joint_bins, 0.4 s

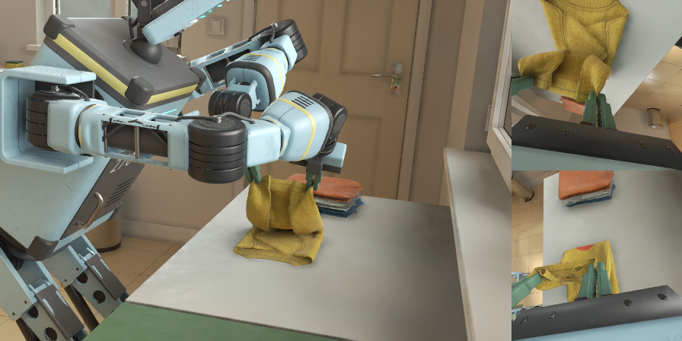R joints 120 14 -83 85 -73 68 -25, 505 91 158, -15 54 -83, 99 9 -12, 4. L joints 149 5 -109 117 -72 100 11, 370 88 157, 14 55 -82, -99 8 -11, 5. Torso joints 336. Base. Camera 735 -1298 524, -25 94 -24, 96 27 6

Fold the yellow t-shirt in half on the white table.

110 148 129 141 125 113 114 0 116 101 115 106 126 127 130 14 128 128 128 128
